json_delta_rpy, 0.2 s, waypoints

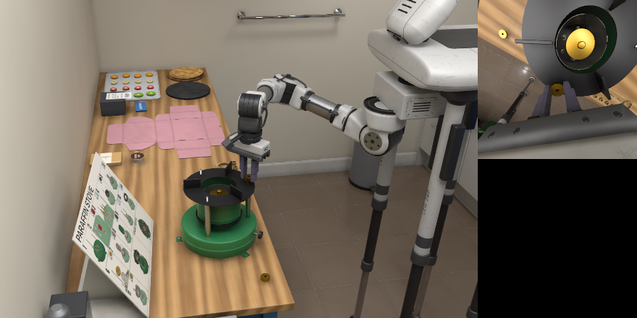R 669 52 989, 0 0 -100, 70 -71 0, 24. Base. Camera 953 1335 1768, -17 -86 -48, -98 19 1

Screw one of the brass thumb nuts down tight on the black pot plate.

{"arm": {"position": {"x": 0.0, "y": 0.0, "z": -9.0}, "rotation": {"roll": 0.0, "pitch": 0.0, "yaw": -2.0}, "grip": 0.00}, "base": {"forward": 0.1, "left": 0.0, "turn_left": 0.0}}
